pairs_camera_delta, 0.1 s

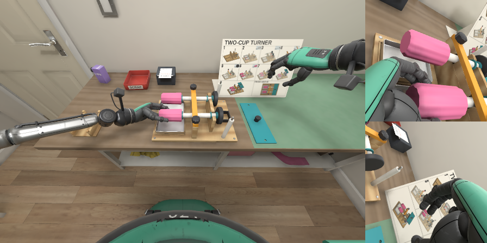R 352 -156 444, 6 24 97, -69 -69 22, 41, tips 15 19 124, 24 75 126, 6 75 126, -10 40 66, -22 39 60. L -70 -29 530, 94 29 20, -1 60 -80, 47, tips 12 -15 124, 23 -77 125, 6 -76 125, -10 -43 56, -22 -41 51. Base. Head 0 46. Camera 494, 0 -62 -78

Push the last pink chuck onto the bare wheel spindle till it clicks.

R: position x=+1 y=+0 z=+1 rotation rx=+0.0 ry=-0.1 rz=+0.1 grip=-1 thumb thumb_x=+0 thumb_y=+0 thumb_z=+0 index index_x=+0 index_y=-1 index_z=-1 middle middle_x=+0 middle_y=+0 middle_z=+0 little little_x=+0 little_y=+0 little_z=+0 | L: position x=-1 y=+1 z=-1 rotation rx=+0.0 ry=+0.3 rz=+0.3 grip=-15 thumb thumb_x=+6 thumb_y=-37 thumb_z=-10 index index_x=-1 index_y=+17 index_z=-3 middle middle_x=+0 middle_y=+18 middle_z=-5 ring ring_x=+0 ring_y=+0 ring_z=+0 little little_x=+1 little_y=+1 little_z=+0 | base forward=+0 left=+0 turn_left=+0.0
